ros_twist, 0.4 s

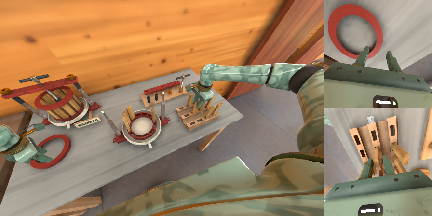R 464 -360 903, 0 0 -100, 100 10 0, 28. L 436 441 862, -1 1 -100, -81 -58 0, 50. Base. Camera 130 -24 1390, 59 -20 -78, -32 -95 0

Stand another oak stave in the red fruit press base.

right_twist: {linear: {x: -0.001, y: 0.000, z: -0.002}, angular: {x: 0.00, y: 0.00, z: 0.00}}
right_gripper: {position: 0.000}
left_twist: {linear: {x: 0.000, y: 0.000, z: 0.000}, angular: {x: 0.00, y: 0.00, z: 0.00}}
left_gripper: {position: 0.050}
cmd_vel: {linear: {x: 0.000, y: 0.000}, angular: {z: 0.000}}
